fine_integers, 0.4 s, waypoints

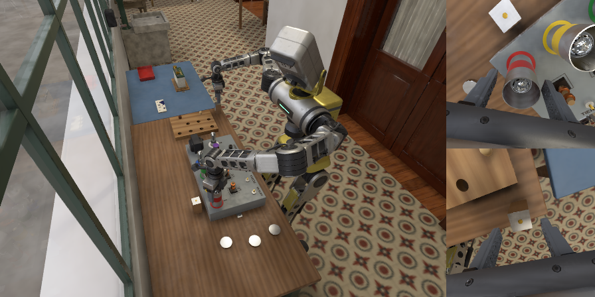R 199 -574 109, 0 0 -100, -19 -98 0, 59. L 481 128 131, 0 -1 -100, -81 -59 0, 68. Base. Camera 697 768 1020, -27 -68 -69, -92 38 -2
19934,-57396,10917,31239,-2974,-22,5948,48121,12782,13073,27973,-14204,83,6779,0,0,0

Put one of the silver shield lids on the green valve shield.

19936,-57386,10894,31239,-2972,-26,5948,48168,12762,14845,27967,-14186,-12,6778,-5,-4,-1
